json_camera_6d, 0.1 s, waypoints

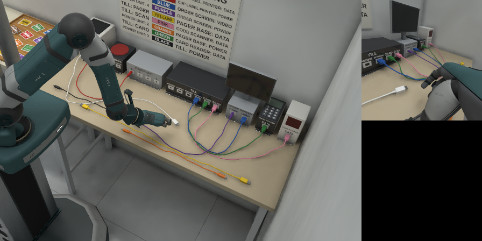R -88 6 1502, 12 19 98, 97 17 -15, 48, tips 15 3 124, 15 88 124, 7 44 74. Base. Camera 2039, 6 -67 -74
{"arm": {"position": [-0.088, 0.006, 1.502], "rotation": [0.191, -0.968, 0.161, 0.974, 0.167, -0.152], "gripper": 0.048, "thumb": [0.015, 0.003, 0.124], "index": [0.015, 0.088, 0.124], "middle": [0.007, 0.044, 0.074]}, "base": [0.000, 0.000, 0.000]}

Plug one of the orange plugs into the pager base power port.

{"arm": {"position": [-0.122, 0.013, 1.508], "rotation": [-0.087, -0.904, 0.418, 0.995, -0.095, 0.003], "gripper": 0.028, "thumb": [0.016, 0.016, 0.107], "index": [0.017, 0.072, 0.108], "middle": [0.007, 0.044, 0.074]}, "base": [0.000, 0.000, 0.000]}
